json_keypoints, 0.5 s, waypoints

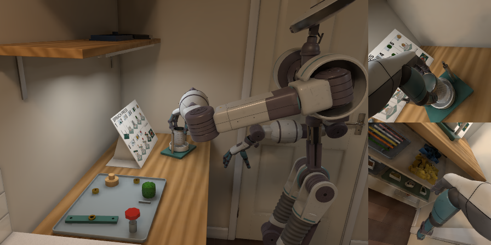R 232 -385 752, -9 -6 -99, 99 -14 -9, 119, tips 21 -14 152, 30 130 154, 6 130 155. L 592 -310 997, 1 0 -100, -79 61 -1, 61, tips 21 -18 153, 30 -98 154, 6 -100 154. Base. Camera 454 1233 1555, 7 -95 -31, -100 -8 3
{"right": {"points": [243.2, -377.9, 871.5, 163.3, -375.1, 758.2, 300.4, -395.2, 746.4], "thumb": [21.4, -13.6, 151.9], "index": [29.9, 129.6, 153.6], "middle": [5.8, 130.3, 154.5]}, "left": {"points": [590.9, -310.1, 1117.0, 560.3, -285.6, 996.7, 623.9, -335.0, 997.4], "thumb": [21.2, -18.3, 153.3], "index": [30.2, -98.4, 154.5], "middle": [5.7, -100.1, 154.4]}, "base": [0.0, 0.0, 0.000]}

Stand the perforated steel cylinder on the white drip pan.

{"right": {"points": [243.1, -378.0, 871.5, 163.3, -375.2, 758.2, 300.3, -395.3, 746.4], "thumb": [21.2, -13.5, 151.9], "index": [30.0, 129.5, 153.6], "middle": [5.7, 130.2, 154.5]}, "left": {"points": [590.0, -309.1, 1094.4, 565.3, -289.0, 974.1, 617.4, -329.4, 974.7], "thumb": [23.5, -53.1, 145.3], "index": [29.3, -75.0, 149.6], "middle": [6.5, -86.7, 151.5]}, "base": [0.0, 0.1, 0.000]}
